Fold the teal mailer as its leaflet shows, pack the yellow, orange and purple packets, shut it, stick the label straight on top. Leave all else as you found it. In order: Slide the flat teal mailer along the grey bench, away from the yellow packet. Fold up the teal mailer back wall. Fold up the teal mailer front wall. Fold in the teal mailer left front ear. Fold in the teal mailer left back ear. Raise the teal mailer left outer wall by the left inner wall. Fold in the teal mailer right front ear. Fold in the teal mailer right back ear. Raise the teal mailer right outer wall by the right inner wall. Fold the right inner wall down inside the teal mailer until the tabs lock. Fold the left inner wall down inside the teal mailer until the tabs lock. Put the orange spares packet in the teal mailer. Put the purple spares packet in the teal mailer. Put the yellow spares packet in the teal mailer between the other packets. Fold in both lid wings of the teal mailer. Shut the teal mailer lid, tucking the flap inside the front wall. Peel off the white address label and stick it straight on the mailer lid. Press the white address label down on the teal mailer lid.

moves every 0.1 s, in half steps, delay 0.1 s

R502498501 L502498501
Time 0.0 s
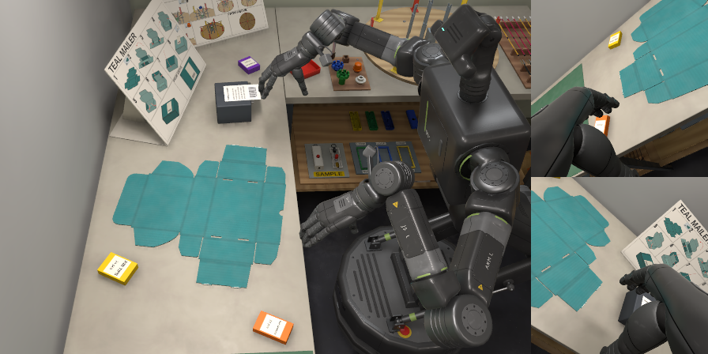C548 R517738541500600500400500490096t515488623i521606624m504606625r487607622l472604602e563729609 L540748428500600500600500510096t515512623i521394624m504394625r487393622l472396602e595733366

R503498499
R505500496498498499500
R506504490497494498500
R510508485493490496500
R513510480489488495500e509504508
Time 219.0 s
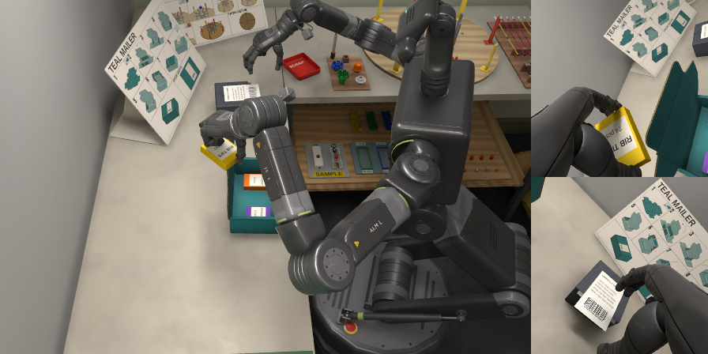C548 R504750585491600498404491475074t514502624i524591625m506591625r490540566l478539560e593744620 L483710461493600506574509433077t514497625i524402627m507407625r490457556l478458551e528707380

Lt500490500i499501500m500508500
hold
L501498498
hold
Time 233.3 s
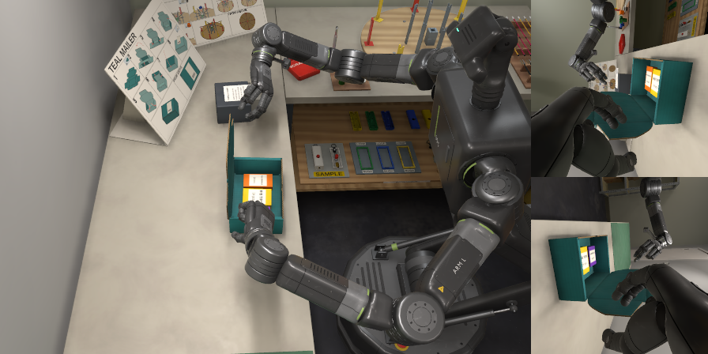C548 R490750534441566453551486415040t515519624i524574626m506574625r490540566l479539560e571750587 L489750435442566548447514416040t515480624i523426625m506425625r490460566l479461560e572734369

R490498494505466522500 L486498507498534522500
R482498491503470521500 L481498511497530519500e461490539
R477498488503474518500 L479498515496526517500
R485498490502484511500 L485498512497516512500
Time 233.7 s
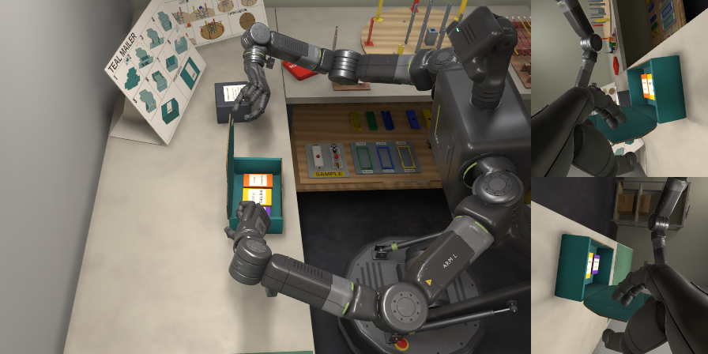C548 R487750532444559442570497429040t515519624i524574626m506574625r490540566l479539560e564746581 L486750437445559559428503430040t515480624i523426625m506425625r490460566l479461560e565733376

hold
R503498499
hold
hold
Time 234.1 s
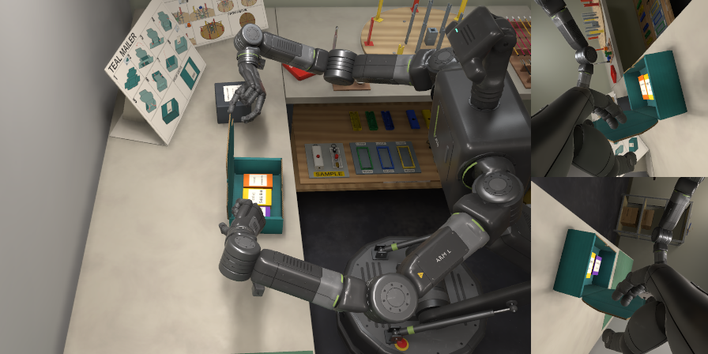C548 R486750531445557439574500433040t515519624i524574626m506574625r490540566l479539560e563745580 L485750438446557562425500434040t515480624i523426625m506425625r490460566l479461560e564733378

R497498475 L497498527
R494498446 L494498553
R492498431 L492498571
R493498436500502500500t500502500i500497500m500497500 L494498565t500498500i500503500m500503500
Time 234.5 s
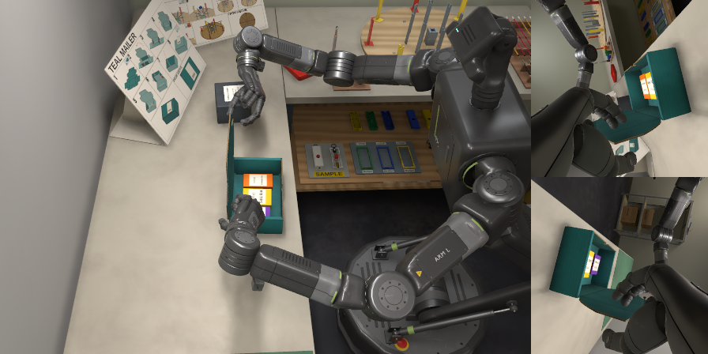C548 R485750525445558440574500433040t515519624i524574626m506574625r490540566l479539560e561746576 L484750445446557562425500434040t515481624i523426625m506425625r490460566l479461560e561733381

R499498457499508502500t500505500i500495500m500495500 L500496545502494501500t500496500i500505500m500505500
R509498479499512502500i500494500m500495500 L509498520502488501500t500496500m500505500e511504486
R513498494499516502500t500504500i500494500m500495500 L514498504501484503500t500496500i500505500m500505500
R515496495498516503500t500499500i500494500m500495500e522518521 L515496503501484503500t500496500i500505500m500505500
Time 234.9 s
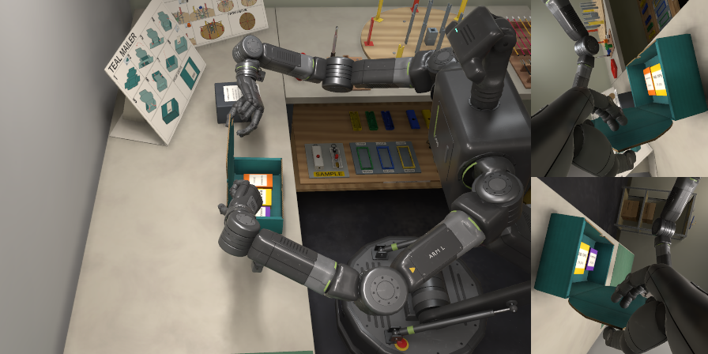C548 R484750517441557443570500428031t515523624i524569626m506569625r490540566l479539560e563749576 L483750452442557559429500430032t515477624i523430625m506430625r490460566l479461560e562734380

R514498497498516503500i500494500m500495500 L514498504502484501500i500505500m500505500
R512498496498516503500i500494500m500495500 L511500505503484502500t500501500i500505500m500505500
R510498495499516502500i500494500m500495500 L513500506502484504500i500505500m500505500
R512500493499516502500i500494500m500495500 L513498506501484503500i500505500m500501500
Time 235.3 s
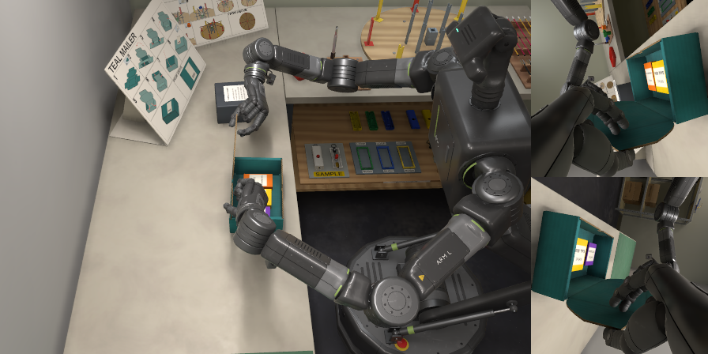C548 R486750517434555450561500421026t515522624i524561626m506563625r490540566l479539560e567753580 L485750453435555552437500422025t515476624i523436625m506436625r490460566l479461560e567736375

R512498493498516503500i500494500m500495500 L513498506502484501500i500505500m500499500
R512498493498516503500i500494500m500500499 L512498508502484501500i500505500
R512498493499516502500i500494500m500501500 L511498509501484503500i500505500
R511498490499516502500t501509499i499497499m500497499r500500499l500500499 L511498509502484504500i500506500
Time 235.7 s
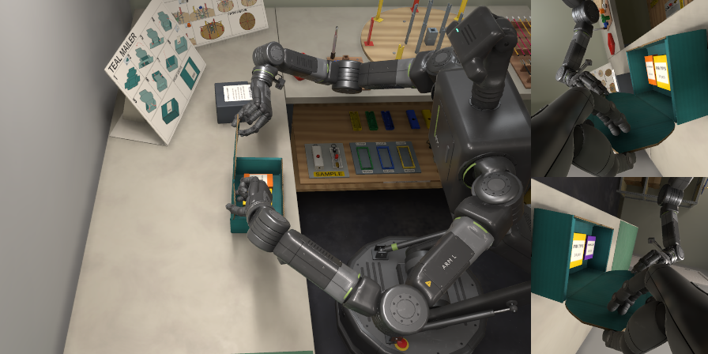C548 R488750516428554457552501414023t515520624i524554626m506560625r490540566l479539560e571756582 L487750453429554545446500416025t515479624i523443626m506436625r490460566l479461560e570736372

R511500490498516503500t501516497i498496497m500493498r500500497l500500498 L512498510503484502500i500506500
R512500489498516503500t501522495i498495496m499491496l501500497 L512498510502484501500t500494499i500502499m500502499
R510500488499516502500t500518496r500500497 L510500514501484503500t501486498i499503498m500505498r500499498l500499498
R510500485499516502500i500497499m499493497r500500497l501500497 L510500514501484503500t501479496i499504497m499508497r500500497l500500497
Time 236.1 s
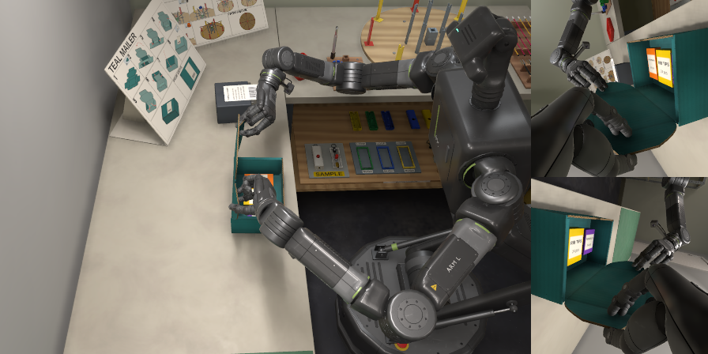C548 R490750515422552465541500409007t516530623i522548623m506556623r490540564l479539557e575759584 L488750455423552537457500410023t515481624i523448625m506437625r490460566l479461560e573736369

R514502483497524505500i500497500m500495499 L515504517501476506500t501480496i499505498l501500497e510484485
R520504480497532508500t500509498i500497500r500500497l500500498 L521506523502468508500t501484496i499504498m500506498r500500497l501500497e511478483
R522508476498534511500t501511498i499496499m500497500r500500497l500500498 L524506525503466509500i499504499m500504499r500500497
R521508475499534509500i499495499m500497500l500500498 L523506527503468509500t501491498i499505498m500503499l500500498
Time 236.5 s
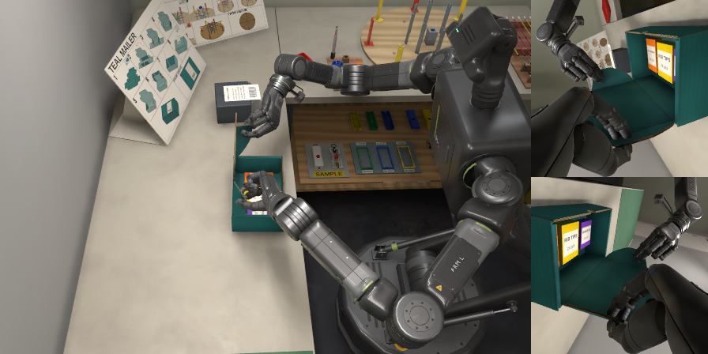C548 R492751512415549479524500403001t515532623i522546623m506550622r491540560l479539555e579763585 L491751457416549522474499403003t515467622i522452623m506445622r490460562l479461556e575732366

R517508473497534508500t502512497i499494498m500496499r499501497l500501498 L519508526502468508500t501491498i499505499m500502500r500499497l500500498
R515508474497536508500t502513496i498493497m500496499 L515508529502464508500t501489498i499505499m500503500l500499498
R520514480500528512500t502514496i498492497l500501499 L516512520502470511500i499505499r500499497l500499498
R526522488500514514500r500501499l500501499 L522518510502484516500t502487497i499506498m500503500l500499498
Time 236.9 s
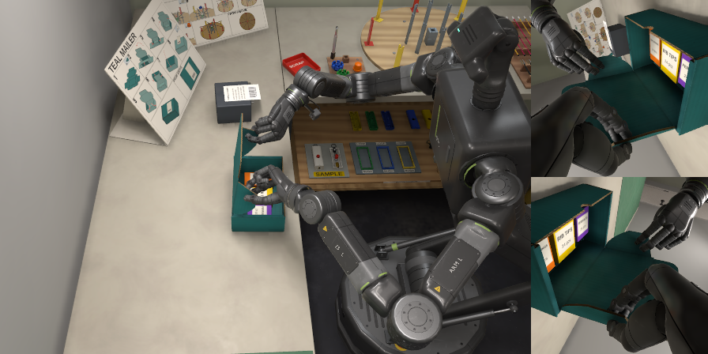C548 R495752508410543500500500400000t515532623i522545624m506547622r490541557l479540552e582770579 L494752461410543503496500400001t515467623i522454624m506448622r490459559l479460553e574742370

R534530496501500517500m500498500 L531528501500498519500t502487496i498507497m500503499r500499498
R535538501501490520500t502515496r500501499l500501499 L533534497500508522500t502486496i498508497m500503500l500499499
R533542504501484520500r500501499l500501499 L529538495500516522500r500499499l500499499
R530546505501478517500 L526542493500520519500i498509496r500499499
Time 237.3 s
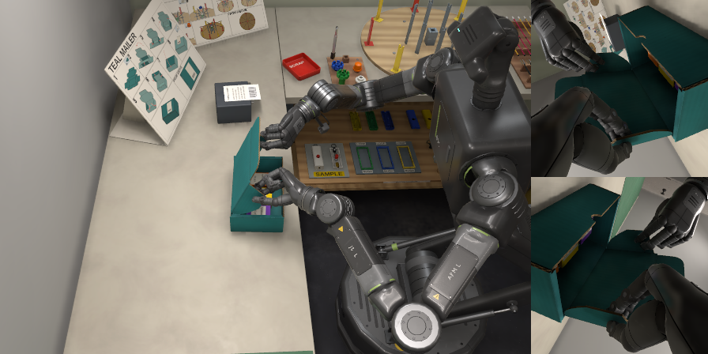C548 R501756508405531499501500400000t514531624i524544624m506546622r490542556l478541551e593774584 L500757461405531504496501400000t515466623i523454624m506451622r490458557l478459552e582750367

R524544503500470512500t504516495r500502499 L523542491499528513500
R517542506500466507500 L518540487500532507500r500499499
R508528510501474503500i496492496 L509528487501524503500i495510495
R501516510
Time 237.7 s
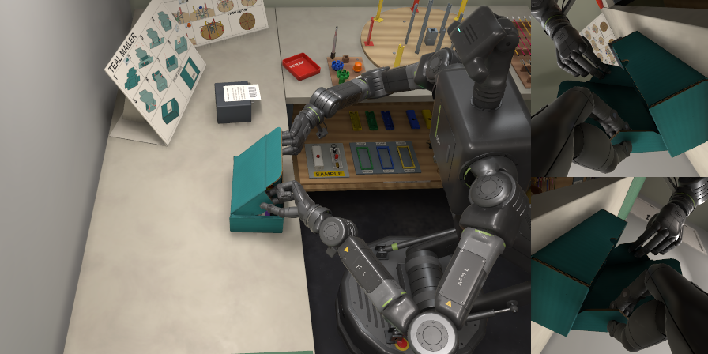C548 R506763508405522480521500402000t514533623i525546624m506547623r490543555l478542551e597764597 L505763461405522523477501403000t515465623i525452625m506450623r490457556l478458551e587745362

Rt505513496i494489495m499497498 L497506493498502499500t502489496i496513494m500503498
hold
Lt504491497i499515494m499504498
Rt503507498i496493497m500498499 L497504493
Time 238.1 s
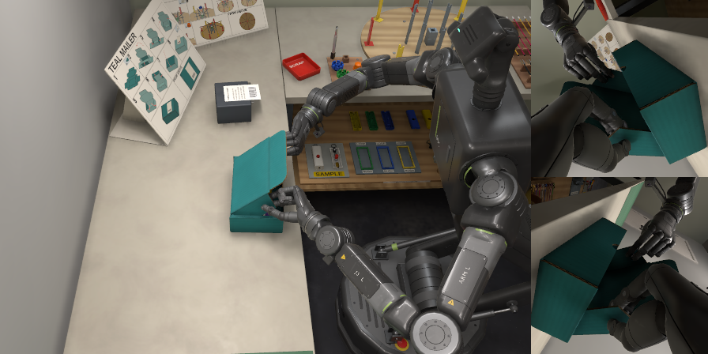C548 R506764508405522477523500403000t514534623i525546624m505547623r490543555l478542551e597763598 L505764461406522526474501403000t515463623i524451625m506449623r490457556l478458551e587744361

Rt501501500i500499500m501500500
Rt500499500i501501500m500501500 Li501513495
Rt500499500i501501500m500502500
R497506505501500498500t500498500i501502501m500502500
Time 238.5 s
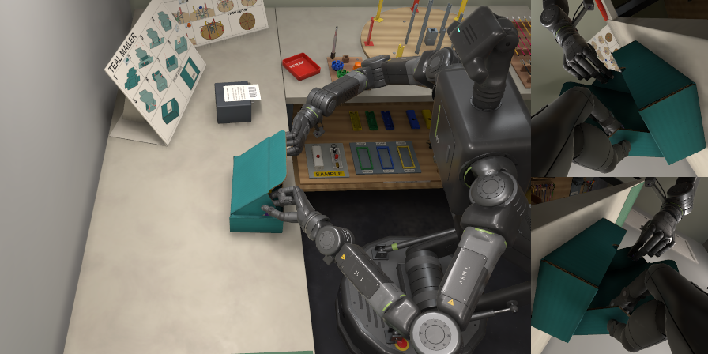C548 R506764508405522477523500403001t514532623i526548625m506549623r490543555l478542551e597763598 L505765461406522525474501403000t514464623i518451625m505450623r490457556l478458551e587744361

Rt501498500i501505501m500503500
Rt501493500i501511500m500511501r500498502l500499502
Rt501495501i499518499m500512502r500499504l500499503
Rt500498501i499517499r500498507l501498506 Li501514494
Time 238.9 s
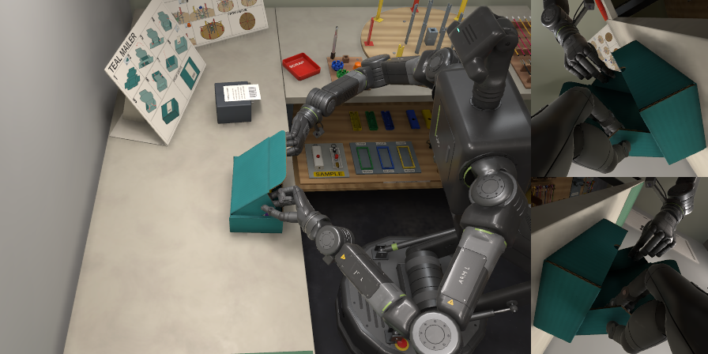C548 R506765509405523477523500403012t515528623i526553626m506556624r490542557l478541552e597762599 L505765461406522525474501403000t514465623i518452625m505451623r490457556l478458551e587744361

Rt500502501i498508500m501505501l500500504
Rt500504500i499500500l500500502
Ri499497500r500500502l500500502 Lt503489497i498511495
Rr500500502
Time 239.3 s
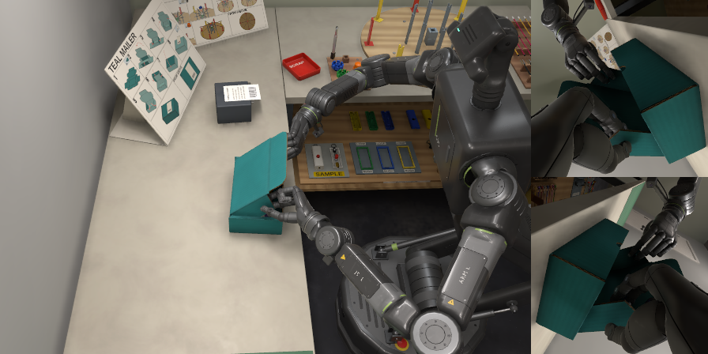C548 R505765509405523477523500403020t515529624i524565625m507563625r490541563l478540556e597762599 L505764460406522525475500403000t515465623i522453625m505451622r490457556l478458551e587744361

hold
R510496499r500500502l500500502
R526490500 Lt504487496i501512495m500501499
R539486502r500499501l501500501
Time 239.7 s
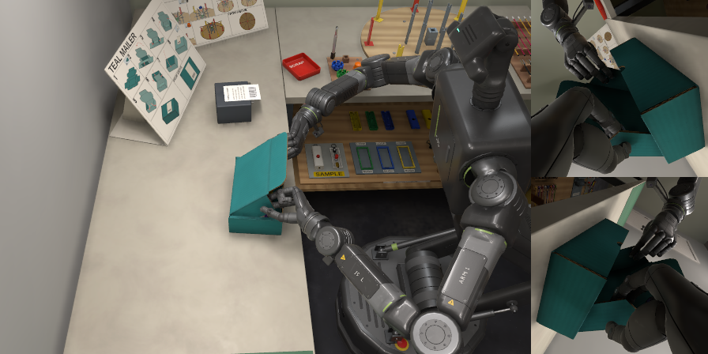C548 R506765509405523477523500403019t515530624i524564625m507563625r490541565l478540559e598762599 L505765460406522525475500403000t514466623i518453624m505451622r490457556l478458551e587744361

R545484500l501499501
R546484503
R548484510
R542484520502502494500t500495500i500505500m500506500
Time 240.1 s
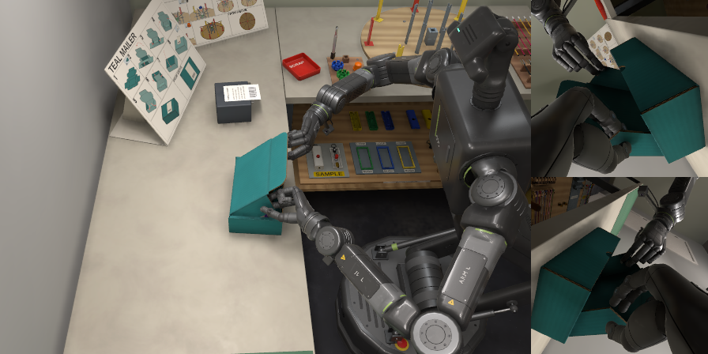C548 R515762509405523477523500403019t515530624i524564625m507563625r490540566l479539560e604762602 L505764460406522525475500403000t514466623i521453624m505451622r490457556l478458551e587744361

R524484532506508483500t500489500i500511500m500511500
R507484540508514472500t500485500i500516500m500516500
R496484543509518468500t500483500i500517500m500516500
R493482541504522467500i500511500
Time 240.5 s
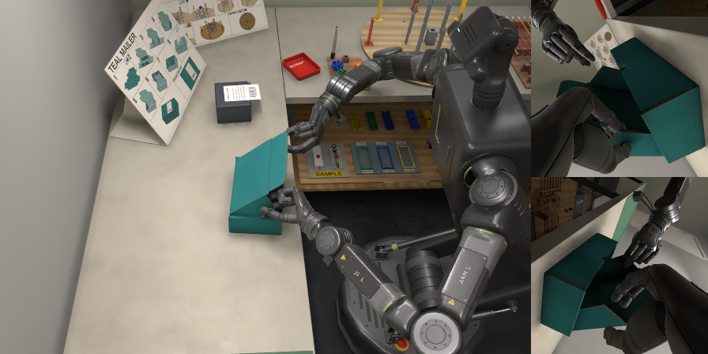C548 R520759516408536484517501402044t515518624i524577625m507577625r490540566l479539560e605757605 L505764460406522525475500403000t514466623i521453624m505451622r490457556l478458551e587744361

R486480536500524467500
R481480530496524469500
R475482524492526471500
R474482519490526472500
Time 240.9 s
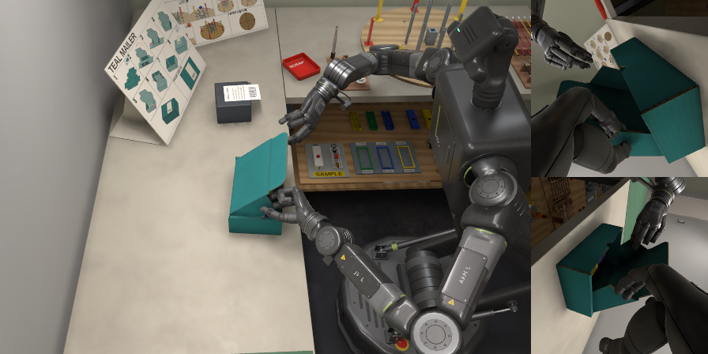C548 R517757524417556498501499400061t515509624i524585625m507584625r490540566l479539560e599756604 L505764460406522525475500403000t514466623i521453624m505451622r490457556l478458551e587744361

R471482512487526472500
R470482507486526474500
R469484504486526474500
R469484504485526476500
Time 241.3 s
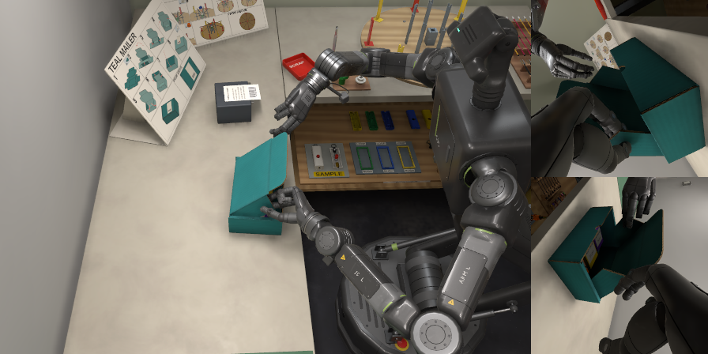C548 R511754527430571507482491402061t515509624i524585625m507584625r490540566l479539560e590756599 L505764460406522525475500403000t514466623i521453624m505451622r490457556l478458551e587744361

R469484504483524475500
R472484503483524475500
R475484503483526475500
R475486503485526476500
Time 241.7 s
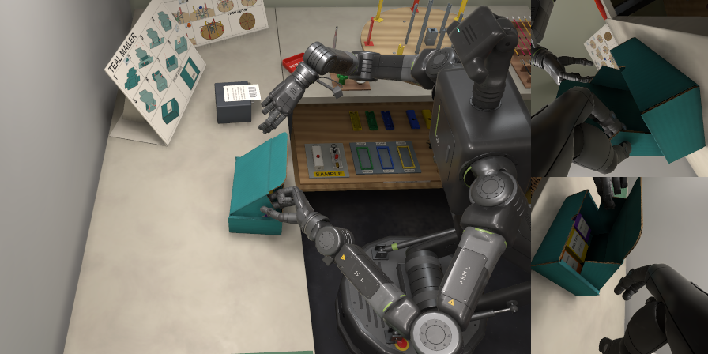C548 R505752528445583508463485408061t515509624i524585625m507584625r490540566l479539560e582755594 L505764460406522525475500403000t514466623i521453624m505451622r490457556l478458551e587744361

R475484503485526476500 Lt504488497i499511495
R476482501485526476500
R478480498483526475500
R479478496482526476500
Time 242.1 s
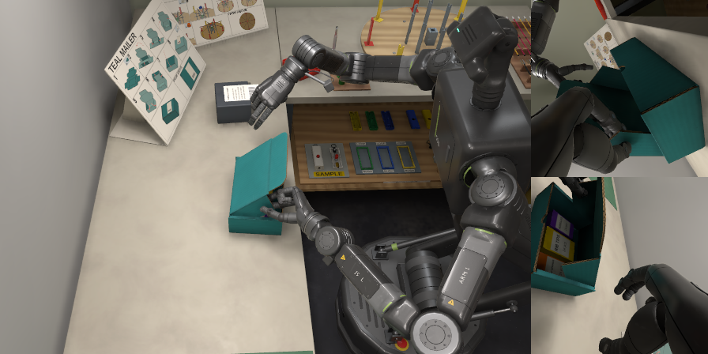C548 R501749528462592507444484419061t515509624i524585625m507584625r490540566l479539560e574753588 L505764460406522525475500403000t514466624i520453624m505451622r490457556l478458551e587744361

R480478494484526478500
R484476492484528478500
R489476491484528478500
R495476490484526478500
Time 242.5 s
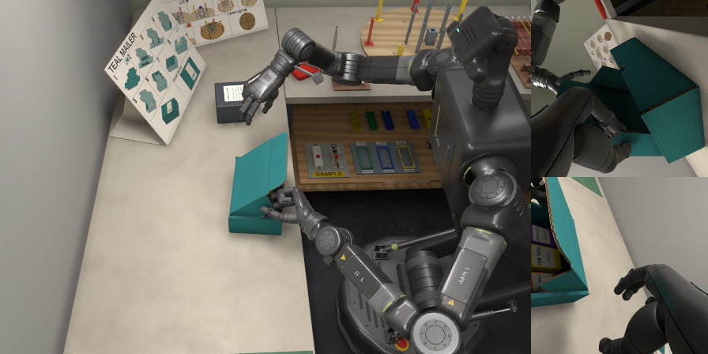C548 R497746526479598501427485433061t515509624i524585625m507584625r490540566l479539560e568749583 L505765460406522525475500403000t514466624i520453624m505451622r490457556l478458551e587744361

R498476489485526476500
R500476486486528477500
R503478485485530479500
R504480486487530480500
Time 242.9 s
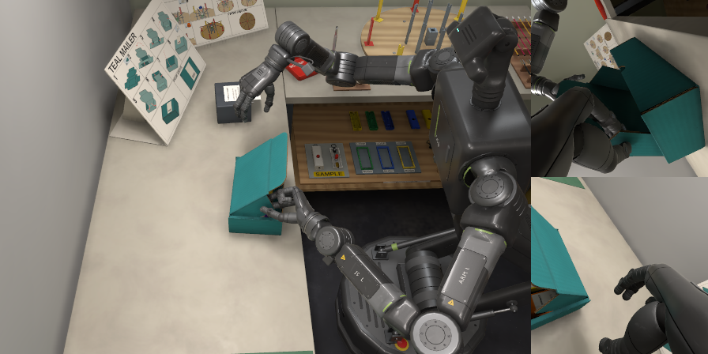C548 R497741523495600493414492450061t515509624i524585625m507584625r490540566l479539560e563746578 L505764460406522525475500403000t514466624i520453624m505451622r490457556l478458551e587744361

R506480487487530480500
R505480489486530481500
R504484491486532481500
R503486492487532482500e488484492
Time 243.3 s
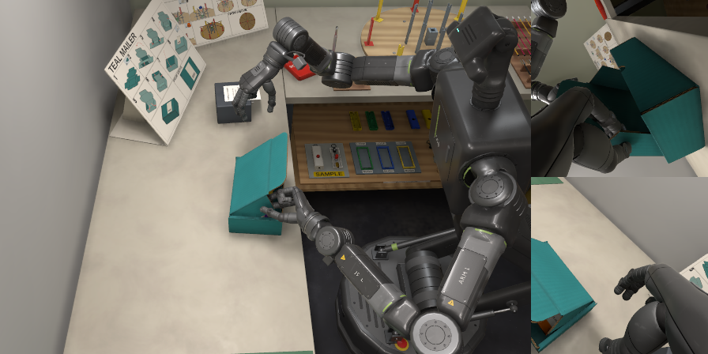C548 R498738520506598483405501470061t515509624i524585625m507584625r490540566l479539560e559744574 L505765460406522525475500403000t514466624i520453624m505451622r490457556l478458551e587744361

R505486492487532482500e493478503
R504486493486534484500e497474512
R506488494485534486500e499476513
R504492498489530488500e499480513
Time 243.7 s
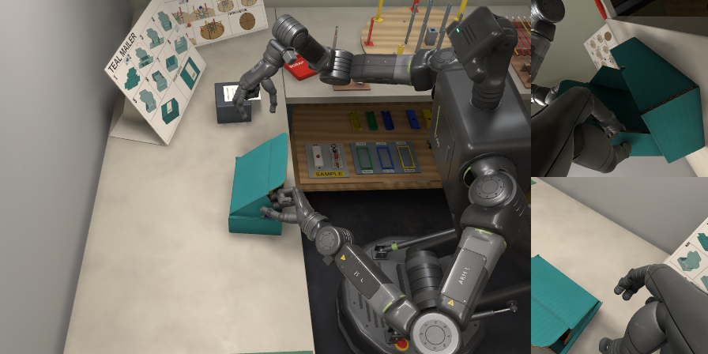C548 R499735518513595471401511492061t515509624i524585625m507584625r490540566l479539560e558739576 L505765460406522525475500403000t514466624i520453624m505451622r490457556l478458551e587744361

Re500488507
R502496501498506499500
hold
R502498501500500500500
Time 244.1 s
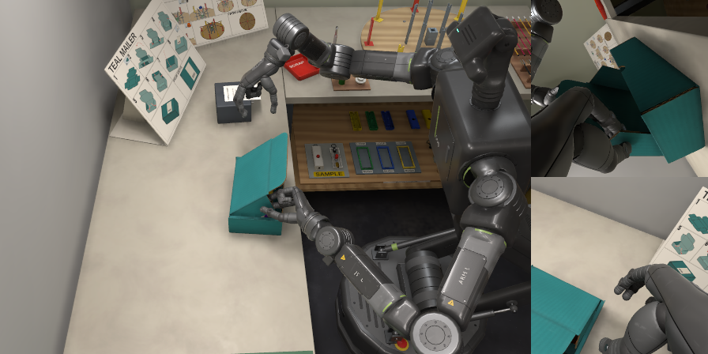C548 R499734518513593466401515502061t515509624i524585625m507584625r490540566l479539560e559738577 L505765460406522525475500403000t514466624i520453624m505451622r490457556l478458551e587744361

hold
R502498497
R502498471
R505498437500502500500
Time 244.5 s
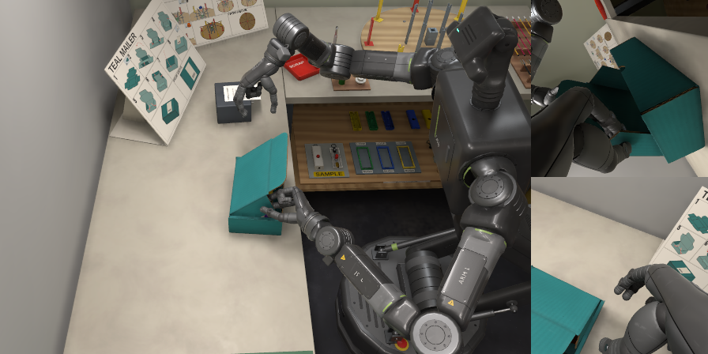C548 R499735517513593466401515502061t515509624i524585625m507584625r490540566l479539560e558738576 L505765460406522525475500403000t514466624i520453624m505451622r490457556l478458551e587744361

R506500413
R505502408500504500500 Lt503490497m500501500
R503508410 Lt501496499i500504498m500501500
R504514412500504500500 Lt500501500i500499500m500499500
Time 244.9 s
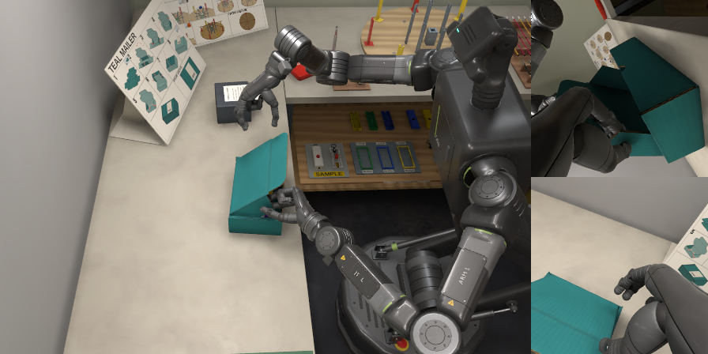C548 R500735501513593466401515504061t515509624i524585625m507584625r490540566l479539560e553737564 L505765460406522525475500403000t514466624i520453624m505451622r490457556l478458551e587744361

R504530419 Lt500501500
R504544431499504502500 Lt500502500i500498501m500498500
R506542457 L500500500t501502500i500494502m500497500
R511526483 Lt501504500i500493501m500493501r500500501l500500501
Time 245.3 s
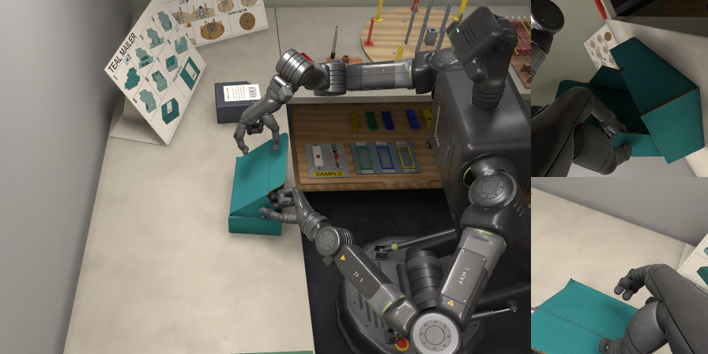C548 R500742485512593466401515506061t515509624i524585625m507584625r490540566l479539560e551741555 L505765460406522525475500403003t513469624i520452625m505450622r490457556l478458551e587744361

R510508499 L516492501t501504500i500486500m500490502r500502504l500501504
L533486500t501502500i502488499m501491502r500501504l500501503
L544482498t501499500i503488500m501494502r500502506l501502505
L545482496t501497500i503495500m501497501r500501505l500500503
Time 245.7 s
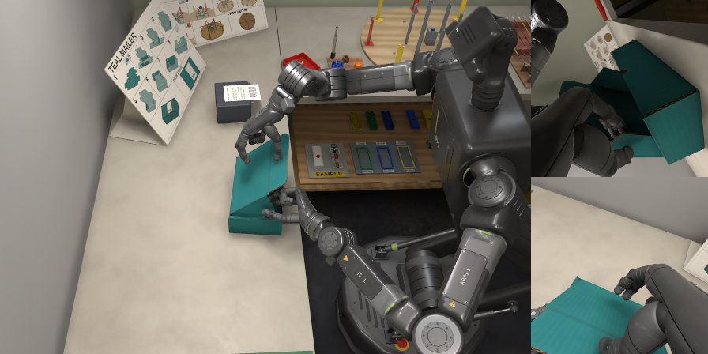C548 R501744484512593466401515506060t515509624i524585625m507584625r490540566l479539560e552742555 L508764460406522525475500403018t515472624i521439625m506439624r490459559l478459554e590744359

L547482490i502499500m500498501r500500504l500500503
R503500502 L547484483t500501500i501499499m500497500r500500502l500500502
R516514501 L534486469491492496500t500507501i501493500m500492501r500500502l501501503
R531534501 L514486456479482491500t500512500i500488500m500488500
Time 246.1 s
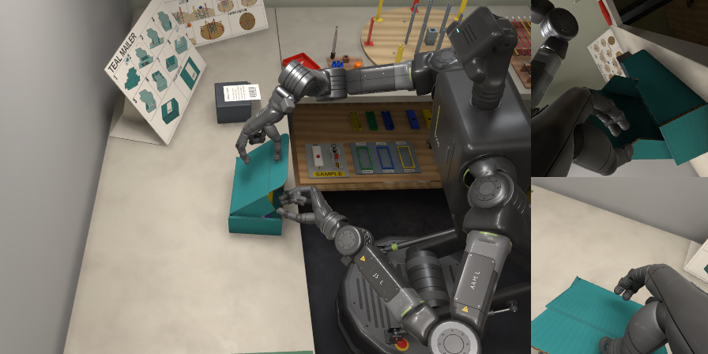C548 R502745484512593465401515506060t515510624i524585625m507584625r490540566l479539560e552743556 L518761456406523524475500403020t515471624i523436625m506436625r490459564l478460558e597741355

R539548499 L496486447474476488500t500510500i500490500m500490500
R538552500t500498500 L489486447474474485500t500506500r500500501
R536556499e521536518 L471486453475472484500
R532558499t500497501 L453486463477474480500
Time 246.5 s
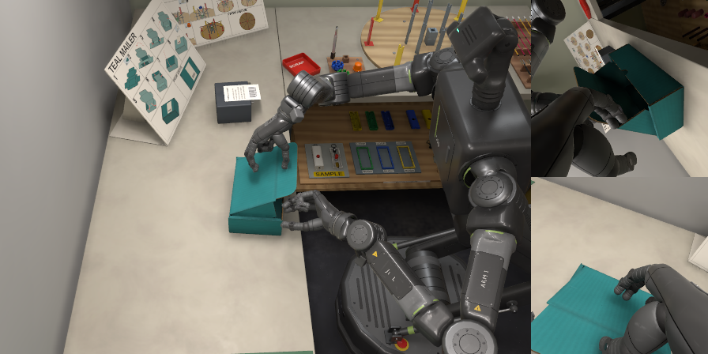C548 R508754484512593465401515506060t515510624i524585625m507584625r490540566l479539560e556751559 L517759445406533504491485402042t515482624i524425625m506425625r490460566l479461560e596734353

R529560500502500508500 L435488479481476474500
R523558501504500517500 L427490496484478469500
R516540501503498514500t499499500 L426490507488482466500
R509518501 L429490511492486464500
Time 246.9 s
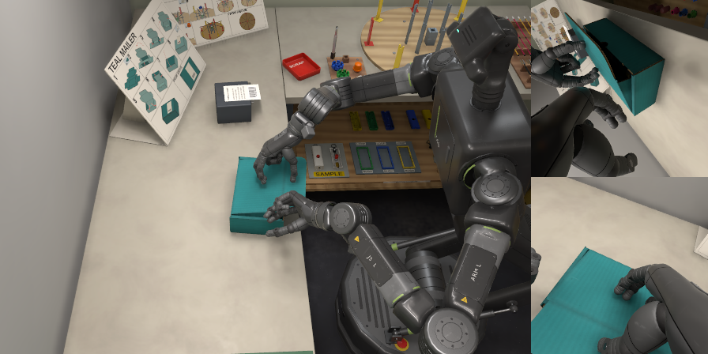C548 R513766483505594467401508507062t516508625i524585625m507585625r490540566l479539560e562758563 L503758440415550484502473404043t515482624i524424625m506425625r490460566l479461560e581731361

Ri500498500m499498500 L434490510496488462500
R502500501500500500500t500508500i499495500m499495500r500500498l500501498 L438492508499490461500
R502500501t501515499i499492500m499492499r500500497l501500497 L446492506503490462500
Rt500500499i500502500m500501500r500500501l500500501 L451492506505492463500
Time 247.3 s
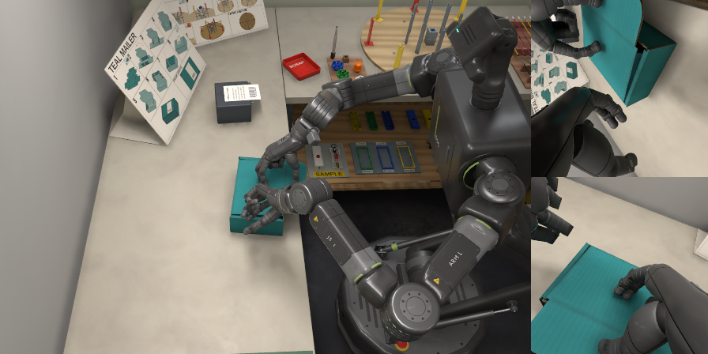C548 R513767483504594467400506506056t515511625i523581625m507583625r490540565l479539559e562758563 L490757441432570476502470405043t515482624i524424625m506425625r490460566l479461560e567727372

Rl500500501 L455490504509492463500
Rm500505501r500500502 L457492504514492464500
Rm499505501 L460492503517490466500
Rm499505501 L463494502519490467500
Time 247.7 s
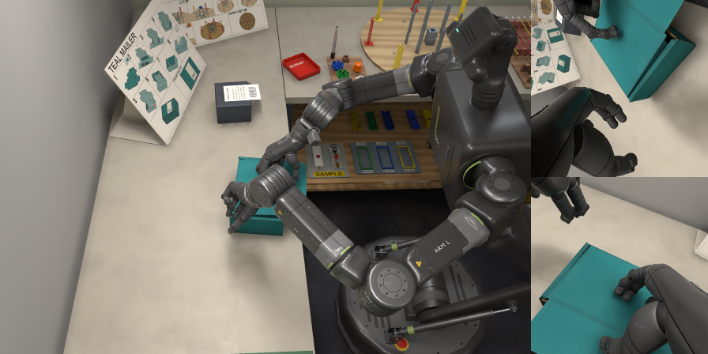C548 R514767483504594467400506506059t515509624i524584625m507583624r490540566l479539559e562758563 L482757442455587479500477403043t515482624i524424625m506425625r490460566l479461560e558725383

L468494501522490469500
Rm500505501 L472496499524492470500
L476496497527492472500
Rm500504501 L478496498528492478500
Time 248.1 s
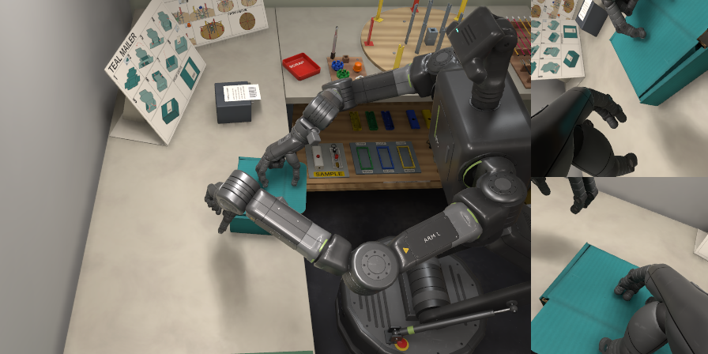C548 R514767483504594467400506506061t515509624i524584625m506585625r490540566l479539559e562758563 L476757443476597492503492400043t515482624i524424625m506425625r490460566l479461560e553724393

Rm500504501 L487498499521492485500
hold
Rm500503501
Rm500503501
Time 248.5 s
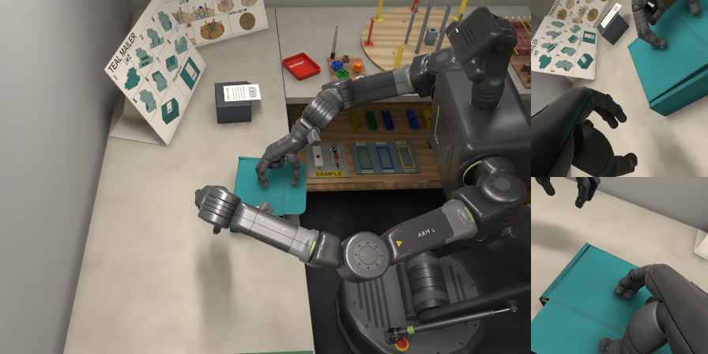C548 R514767483504594467400506506062t515509624i524584625m506586625r490540566l479539559e562758563 L474757443485599503507504400043t515482624i524424625m506425625r490460566l479461560e552724396

hold
Rm500502501 L501500513
L502504549
L504508583500502500500
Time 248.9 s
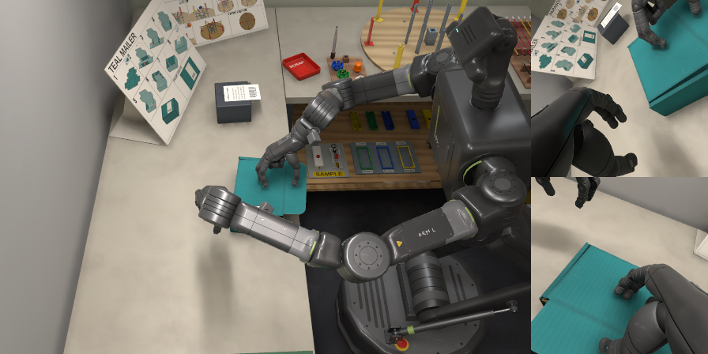C548 R514767483504594467400506506062t515509624i524584625m506586626r490540566l479539559e562758563 L474757444485599503507504400043t515482624i524424625m506425625r490460566l479461560e551725397

L506512599e484502547
L507516597
Rm500501500 L506520594
L508528591
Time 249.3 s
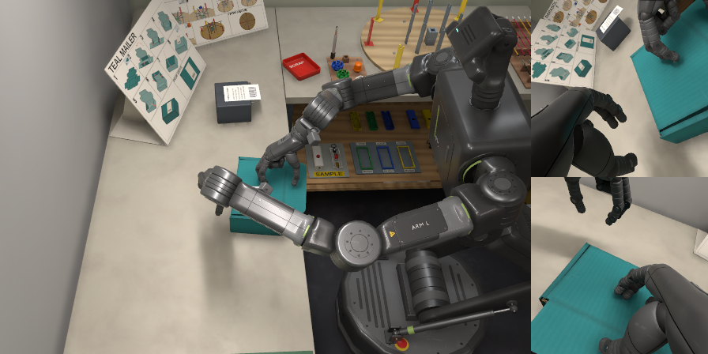C548 R514767483504594467400506506062t515509624i524584625m507586626r490540566l479539559e562758563 L475760464485599503506504400043t515482624i524424625m506425625r490460566l479461560e548726407

Rm499501500 L509536586500502500500
R504502500501502506500t500498500i500502500m499503500 L511546579
R512510500503502518500 L515564562
R518518497505504529500t500497500i500504500m499505500 L519564541
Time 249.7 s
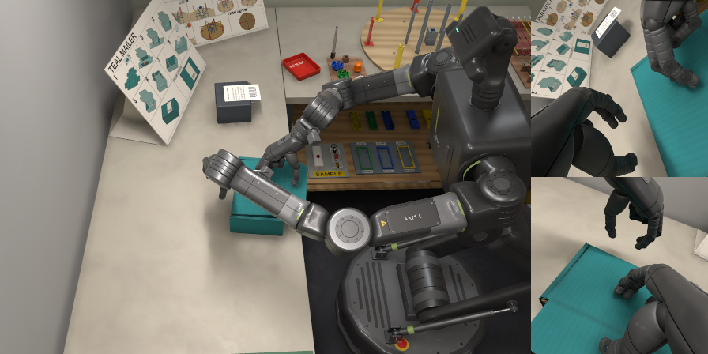C548 R514768483501595468400503506063t515508624i524585625m506587625r490540566l479539559e563759564 L476769480486599503505504400043t515482624i524424625m506425625r490460566l479461560e547731416

R518522497505504537500 L522538517e505522492
R517518496506502539500t500496500i500503500m500503500 L521508504
R514520497506500539500t500495501i500502500m501500500 L514496497
R509524497504500538500 L507498497
